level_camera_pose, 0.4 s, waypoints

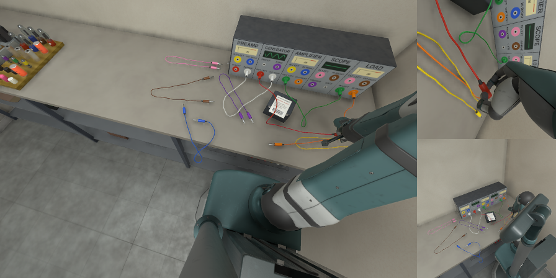R 574 612 291, 55 81 -19, 16 12 98, 2, tips 19 35 106, 18 59 108, 7 45 63. Base. Camera 1558, 0 91 41, 100 0 0
R644653323555581481516512598002t500500500i500500500m500500500 B500500500

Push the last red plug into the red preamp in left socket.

R625639353560579493478526594000t502516490i503485491
